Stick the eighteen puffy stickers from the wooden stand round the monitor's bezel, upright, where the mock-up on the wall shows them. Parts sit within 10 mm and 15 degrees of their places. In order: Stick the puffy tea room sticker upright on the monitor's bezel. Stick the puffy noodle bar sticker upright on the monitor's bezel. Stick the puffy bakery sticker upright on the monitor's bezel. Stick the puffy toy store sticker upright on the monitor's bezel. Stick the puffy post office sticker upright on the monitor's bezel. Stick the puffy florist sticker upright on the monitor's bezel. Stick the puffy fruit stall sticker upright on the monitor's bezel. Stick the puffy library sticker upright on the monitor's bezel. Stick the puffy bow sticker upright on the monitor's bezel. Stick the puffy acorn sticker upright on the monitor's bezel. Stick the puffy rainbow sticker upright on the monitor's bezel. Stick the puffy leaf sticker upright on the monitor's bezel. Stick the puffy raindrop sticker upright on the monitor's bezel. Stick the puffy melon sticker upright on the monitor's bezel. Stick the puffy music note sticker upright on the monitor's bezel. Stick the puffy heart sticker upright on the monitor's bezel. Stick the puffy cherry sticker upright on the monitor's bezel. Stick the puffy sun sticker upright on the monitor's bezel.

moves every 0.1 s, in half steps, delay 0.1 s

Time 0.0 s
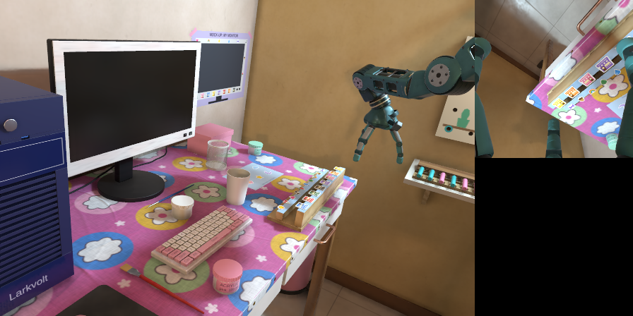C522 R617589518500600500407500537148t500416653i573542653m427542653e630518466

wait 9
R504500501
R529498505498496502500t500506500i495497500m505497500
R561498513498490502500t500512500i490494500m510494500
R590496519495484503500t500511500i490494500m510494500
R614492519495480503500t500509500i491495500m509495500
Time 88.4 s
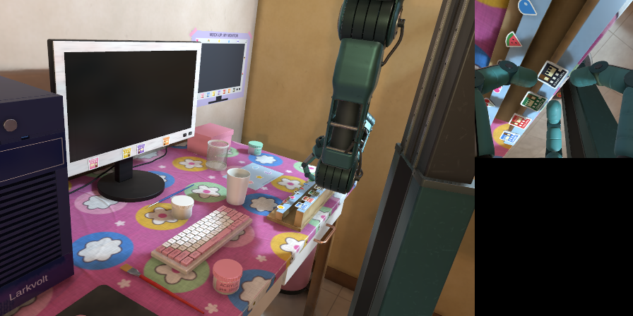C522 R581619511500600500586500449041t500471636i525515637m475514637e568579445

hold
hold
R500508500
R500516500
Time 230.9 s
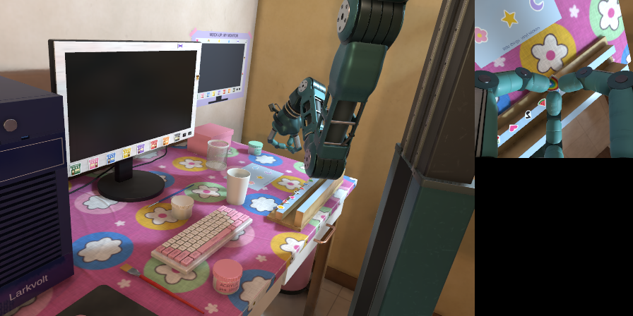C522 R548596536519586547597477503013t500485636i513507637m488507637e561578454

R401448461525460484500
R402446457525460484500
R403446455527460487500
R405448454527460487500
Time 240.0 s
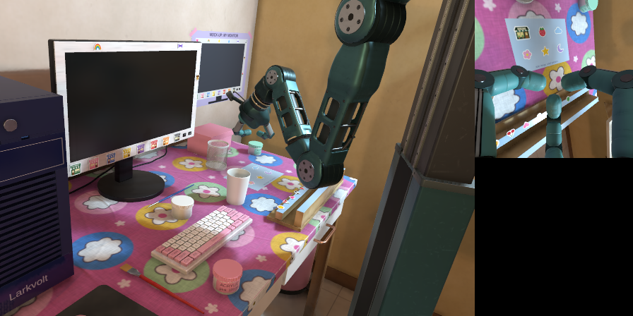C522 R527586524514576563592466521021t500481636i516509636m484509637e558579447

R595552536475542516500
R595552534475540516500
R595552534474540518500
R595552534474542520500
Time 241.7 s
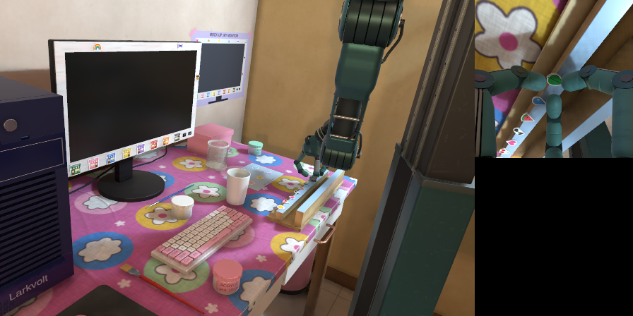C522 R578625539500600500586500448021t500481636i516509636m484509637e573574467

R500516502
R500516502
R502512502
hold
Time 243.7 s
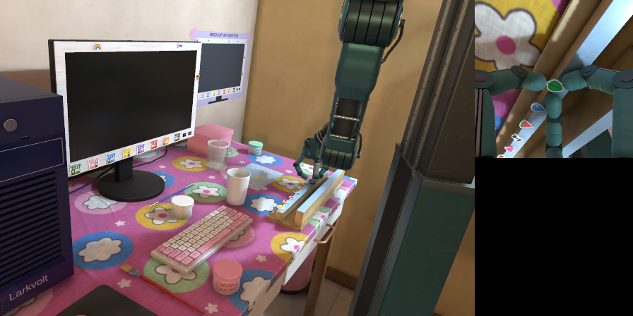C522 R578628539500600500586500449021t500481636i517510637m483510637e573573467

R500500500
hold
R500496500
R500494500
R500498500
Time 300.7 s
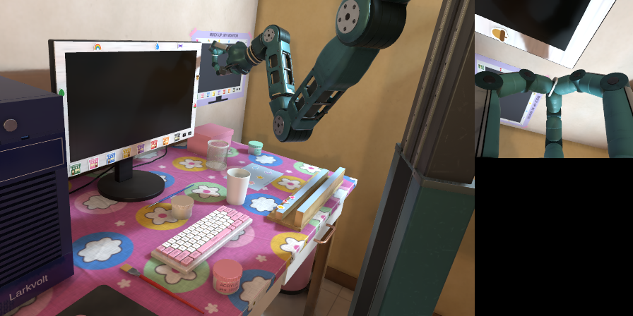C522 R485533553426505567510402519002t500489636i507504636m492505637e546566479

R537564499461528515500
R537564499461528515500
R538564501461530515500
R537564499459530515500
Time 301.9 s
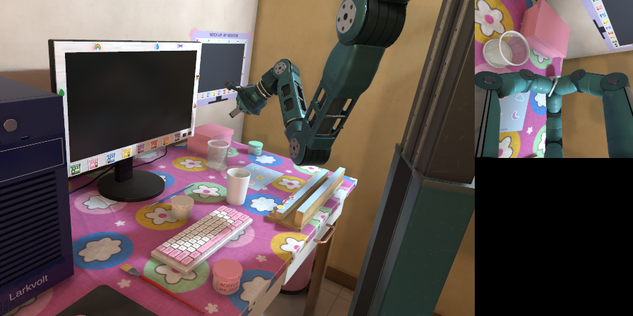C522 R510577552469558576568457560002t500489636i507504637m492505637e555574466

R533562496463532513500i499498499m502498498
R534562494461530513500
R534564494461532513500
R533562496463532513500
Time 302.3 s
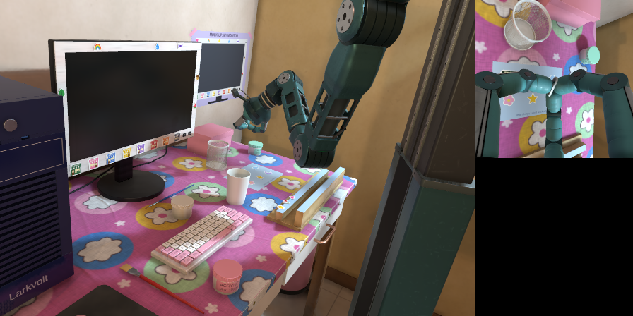C522 R518591550480576562584481550002t500489636i507504637m492505637e558574466

R532562494463532513500
R532562492461534511500
R532562492461534511500
R532562492463532511500
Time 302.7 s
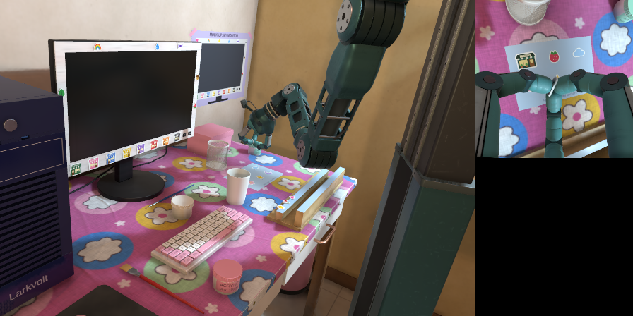C522 R525606548485589542596502529002t500489636i507504637m492505637e560574467

R532562492463534511500
R528562493463534511500
R519564495465532512500
R511564498472528509500
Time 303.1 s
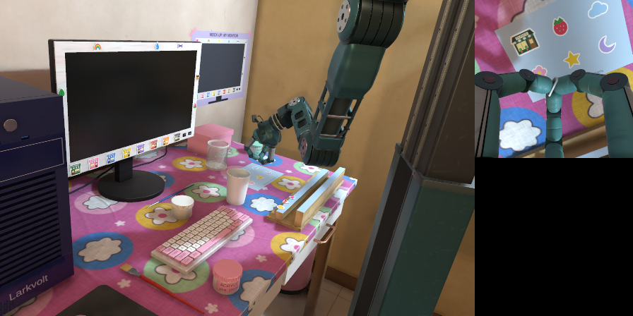C522 R532620546484597520599516502002t500489636i507504637m492505637e562573470

R502560500477522506500i499498499m502498499
R500552502483518505500i499498499m501498499
R498542502487514504500i499498499m502498499
R498530500492508501500i499498499m502498498
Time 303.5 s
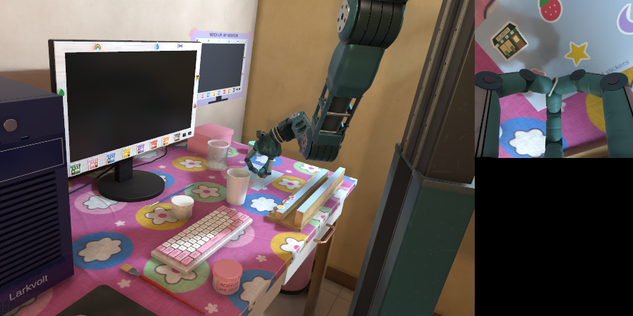C522 R532632545481598506597519483002t500489636i507504637m492505637e562571474

R498518500i499498499m502498498
R498510500i499498499m502498498
R500506500i499498499m502498499
R500504500i499498499m502498499
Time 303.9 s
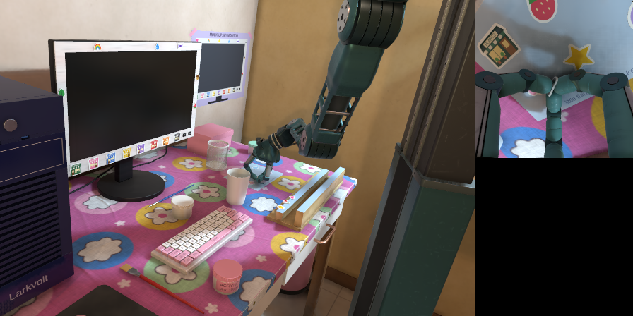C522 R532636545482598503596519480002t500489636i507504637m492505637e562571475

Ri499498499m502498499
Ri499498499m502498498
Ri499498499m502498498
Ri499498499m502498498
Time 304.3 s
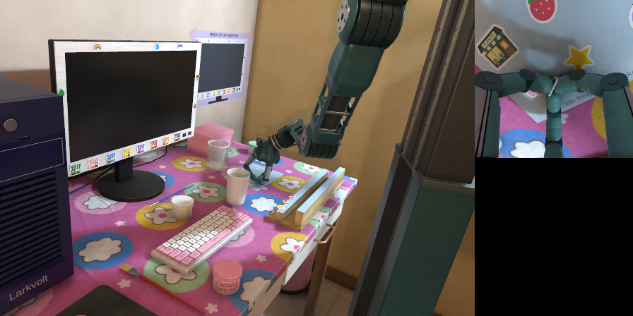C522 R532637545482598504596519480002t500489636i507504637m492505637e562571475

Rt500501499i500499499m501499499
Rt500499500i501500500m500500501
Rm499501500
Rt500498500i502501500m498501500
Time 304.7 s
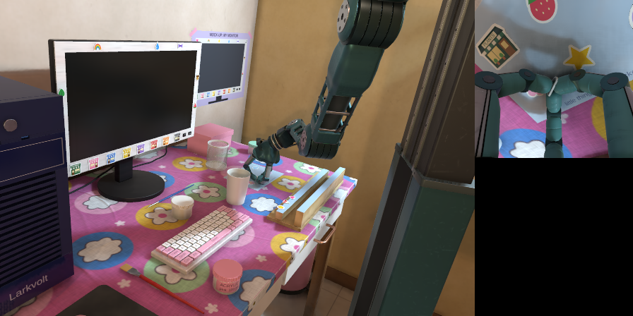C522 R532637545482598504596519480004t500488637i507504637m492505637e562571475

Rt500498500i502501500m498501500
Rt500497500i504502500m497502500
Rt500492500i510506500m492505500
Rt500492500i513508500m491505500
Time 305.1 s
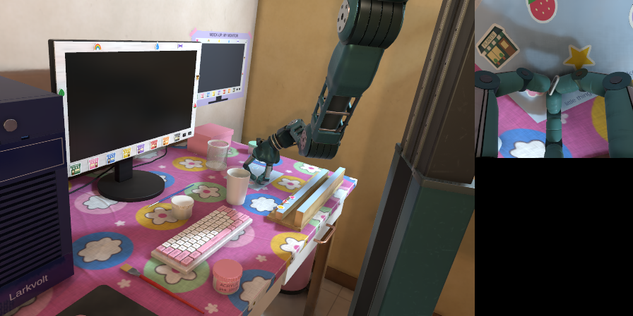C522 R532637545482598504596519480010t500485637i510506637m489506637e562571475

Ri512507499
Ri509505499m496502500
hold
Ri502501500
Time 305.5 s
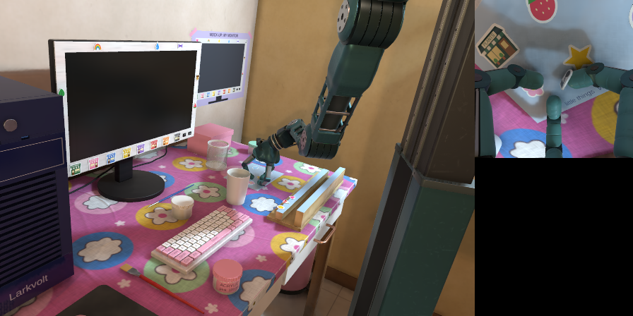C522 R532637545482598504596519480031t500478637i524514636m481511637e562571475

Ri500500501
Ri498499501
Ri497498501
Ri496498500
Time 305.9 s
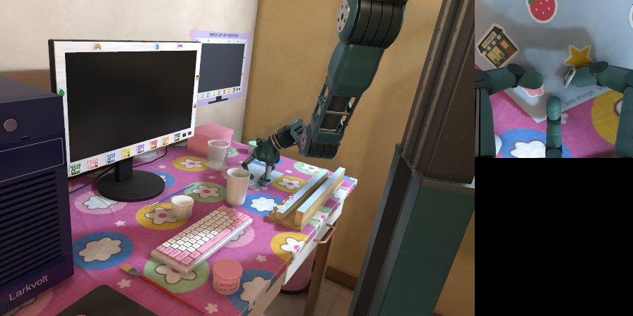C522 R532637545482598504596519480032t500478637i524514636m481511637e562571475

Ri496498500
Ri497498500
Ri497498500
hold
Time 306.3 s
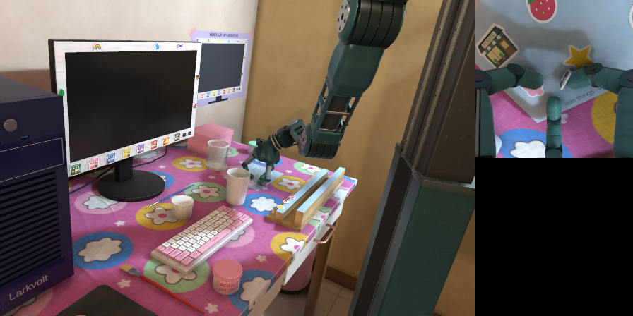C522 R532637545482598504596519480029t500478637i520511637m481511637e562571475

hold
hold
hold
R498496500t500496500i504502500m497502500
R496492497498500500500t500491500i510506500m492505500
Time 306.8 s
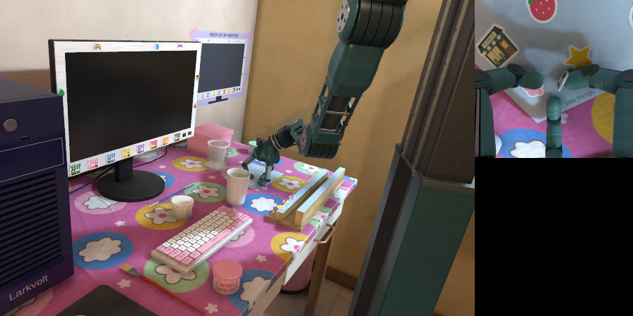C522 R532637545482598504596519480027t500478637i518511636m481511637e562571475

R495488493496500499500t500488504i517510506m488507506
R493484493494500497500t500486511i522513514m485508513
R492480490493498497500t500483514i524514515m488507512
R490476490491498496500t500482510i525515510m485509509
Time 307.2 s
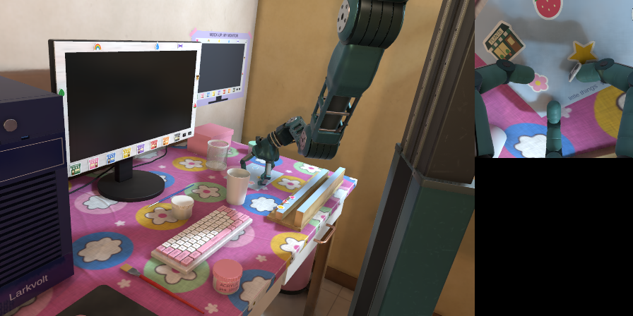C522 R531633544483599500597517480064t500462645i537521646m466520646e561571475

R488478490491500496500t500481505i527516504m485509504
R488476490491500496500t500482502i525514498m483510502
R490474490491498496500t500482500i517510496m484509500
R490474490491498496500t500483499i514508495m484509500
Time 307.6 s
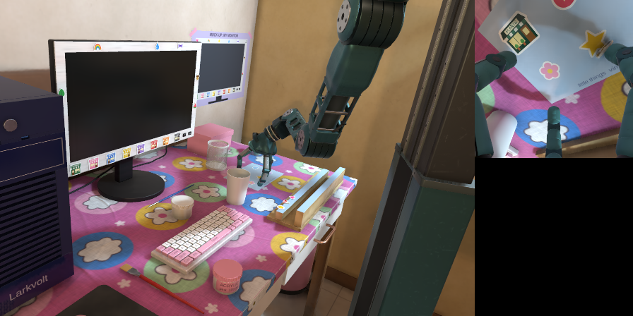C522 R528628541486599494597513480118t500438653i568540652m447530653e560570476

R492478490493498497500t500485500i514508495m484509500
R492482490492500499500t500489501i512507496m487507500
R493486493494500499500t500493500i506504498
R494490497t500495499i500500501
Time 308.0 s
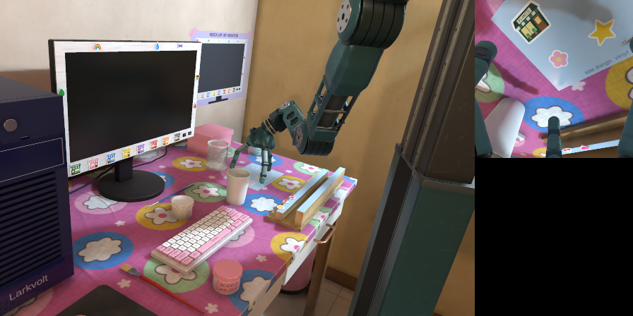C522 R526624539488599488597509480148t500419653i586549646m428541653e559569477

Rt500497499i495497503
Ri493496504
Ri492496504
Ri493496503
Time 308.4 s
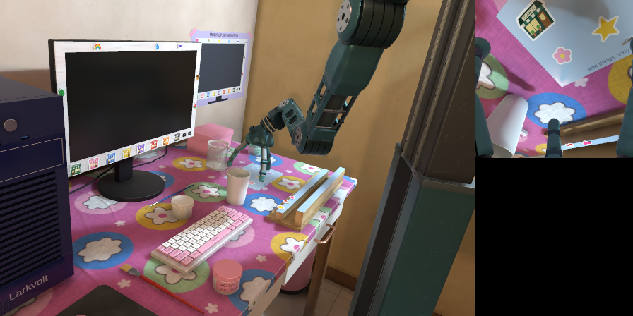C522 R526623539488599487598509480148t500415652i580546650m427542653e558569477

Ri494496503
Ri495497502
hold
Ri497499501
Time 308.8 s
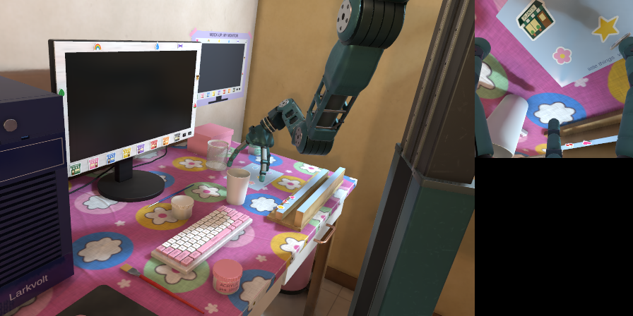C522 R526623539488599487598509480148t500416652i573542653m427542653e559569477

hold
hold
hold
R505516495503500496500i500500499
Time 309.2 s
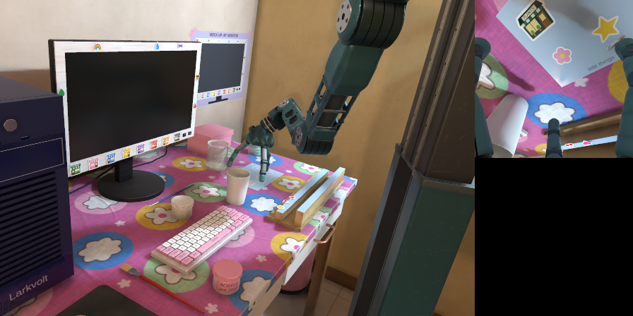C522 R526623539488599487598509480148t500416652i571541653m427542653e559569477

R507532493508500491500i501500499
R507532493508500491500
R505522497507500493500i502501499
R500514500
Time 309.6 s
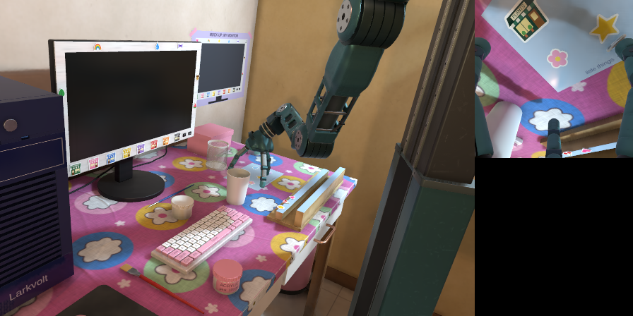C522 R527628538493599492598505480148t500416652i572541653m427542653e558571474

R494510501
R491506502
R489504502
R489504502
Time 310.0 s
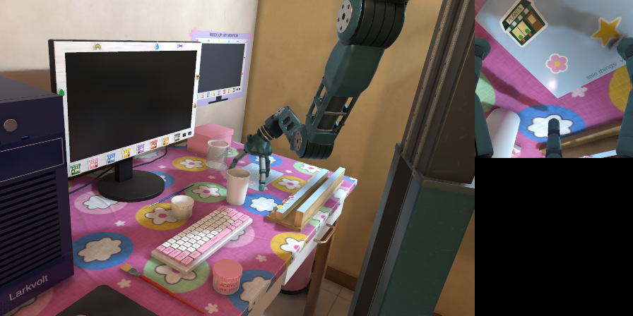C522 R526630538494600493598504480148t500416652i573542652m427542653e558571474

R489502504
R489502504
R489502504i500500501
R489502502
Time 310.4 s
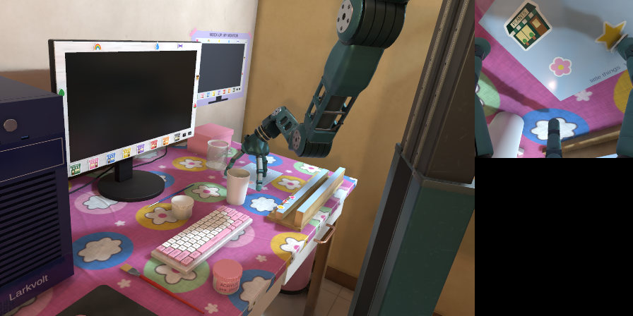C522 R524631539494600493598504480148t500416652i573542652m427542653e557570475

R491502502
hold
hold
hold
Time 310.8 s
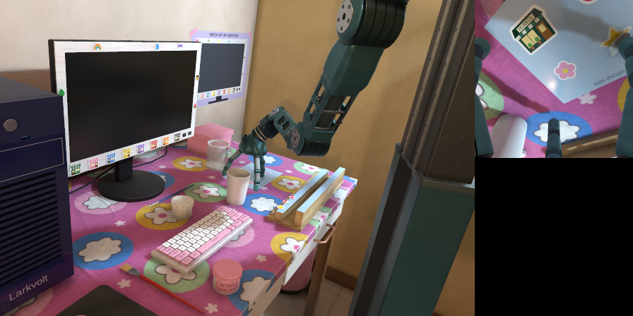C522 R522631539494600493598504480148t500416652i574543652m427542653e556570475

R500492500
R500484500i499499500
R500478500
R500474500
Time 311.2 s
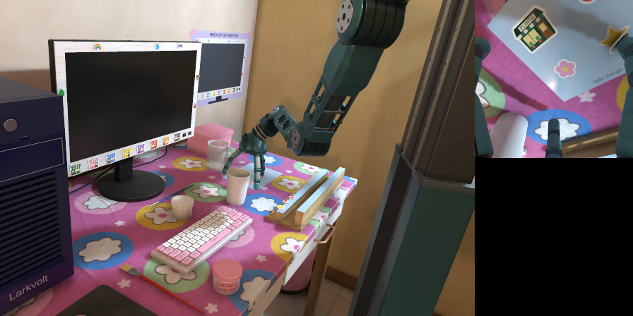C522 R522629540494600493598504480148t500416652i573542653m427542653e556570475

R500474500
R500476500
R500482500
R500488500
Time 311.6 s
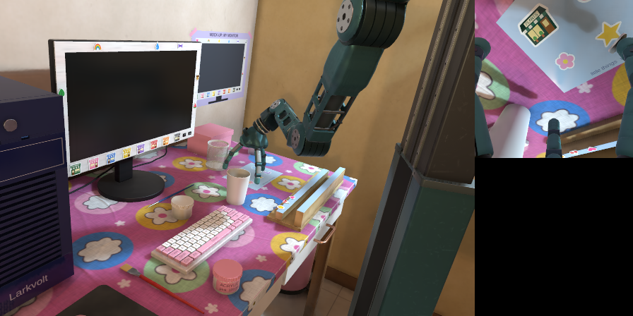C522 R522624540494600493598504480148t500416652i573542653m427542653e556570475

R500492500
hold
hold
hold
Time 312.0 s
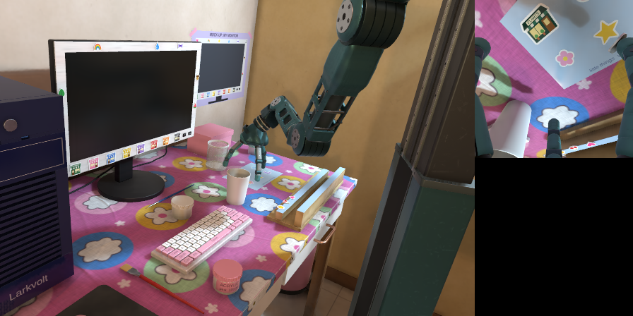C522 R522622540494600493598504480148t500416652i573542653m427542653e556570475

R504512499501500506500
R507522497500500512500
R509522498499500516500
R508518499499500516500
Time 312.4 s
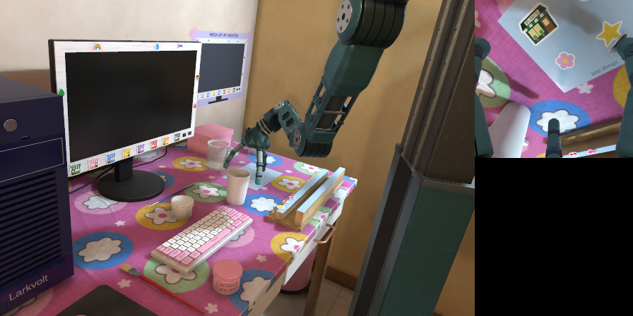C522 R523626539487599493597512480148t500416652i573542653m427542653e558571475

R504514501499500516500
R502510500499500514500
R500508500500500510500i501500500
R498506500501500506500
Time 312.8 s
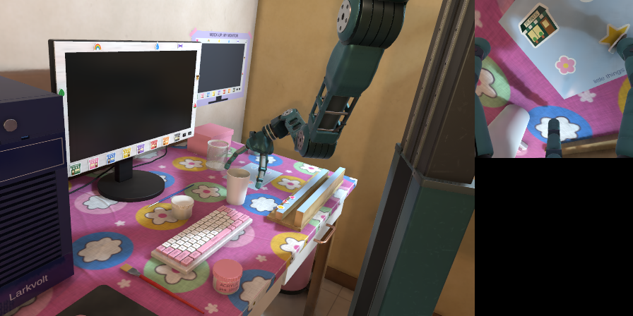C522 R524628539477597493596521480148t500416652i573542653m427542653e560571475

R498504500499500506500
R498500500499500506500
R502498500500500510500
R506496499499500516500
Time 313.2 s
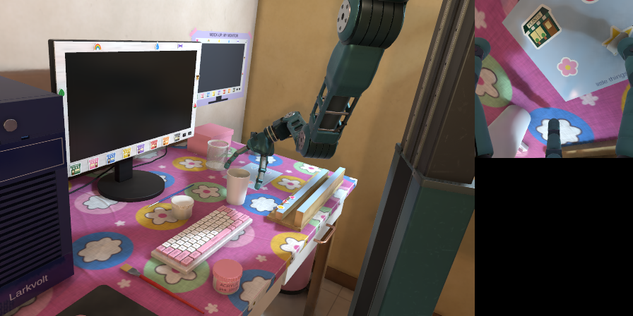C522 R523628539471596493594527480148t500416652i574542652m427542653e561571475

R508494499499500518500
R508494499499500518500
R508494499499500518500
R508494499496500520500
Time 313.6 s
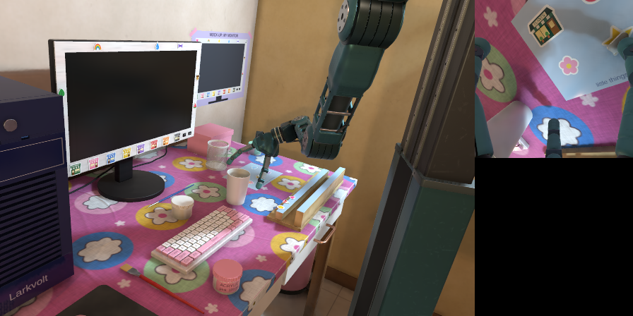C522 R525626539459591493590539480148t500416652i573542653m427542653e564571475

R508494499496500520500i499500500
R510496500498500520500
R510498500499500518500
R508496499497500518500
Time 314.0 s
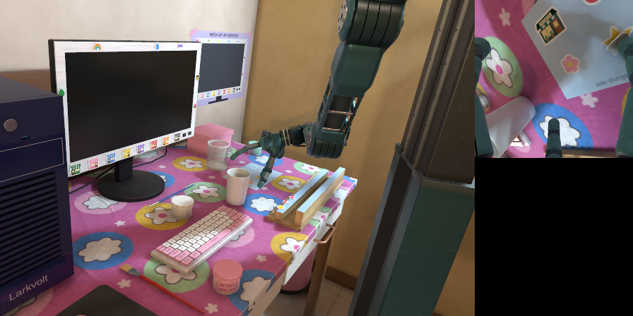C522 R527625540447584492584551480148t500416652i573542653m427542653e567570477

R508496499496500520500
R508498499496500520500
R508498499497500518500
R506500499497498514500
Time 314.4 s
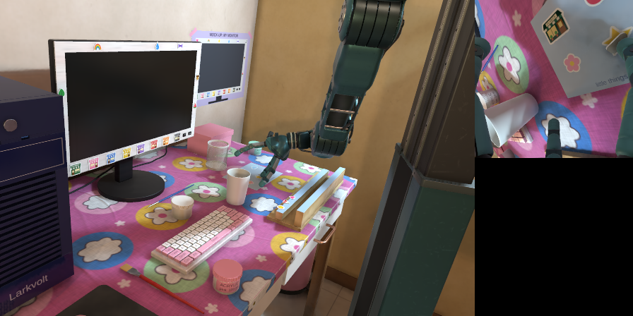C522 R528623540436576492576562480148t500416652i573542653m427542653e570568479

R502500498
R500502498497500504500
hold
hold
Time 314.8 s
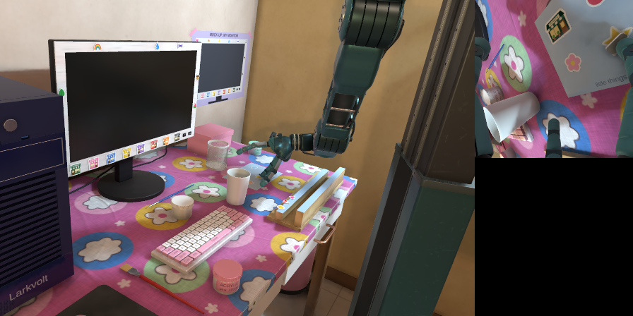C522 R529623540433574492574565480148t500416652i572542653m427542653e571567480

R498492498
R496482497i501501499
R494478501493500495500
R493480503488502486500
